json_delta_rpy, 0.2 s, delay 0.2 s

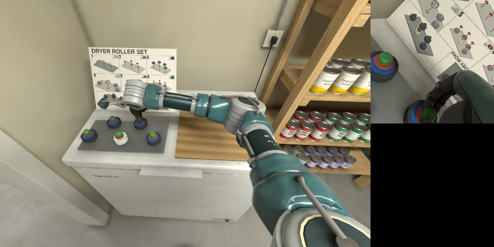R 651 -77 79, 2 2 -100, 99 -14 2, 13, tips 15 33 124, 23 60 125, 6 61 124, -10 43 56, -22 42 51. Base. Head -26 46. Camera 126 -39 552, 62 -31 -72, -45 -90 0

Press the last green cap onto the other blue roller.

{"arm": {"position": {"x": 0.4, "y": 0.0, "z": 1.7}, "grip": 0.00, "thumb": {"thumb_x": 0.9, "thumb_y": 4.6, "thumb_z": -3.1}, "index": {"index_x": -0.3, "index_y": -1.4, "index_z": -0.7}, "middle": {"middle_x": -0.4, "middle_y": -1.2, "middle_z": -0.7}}}
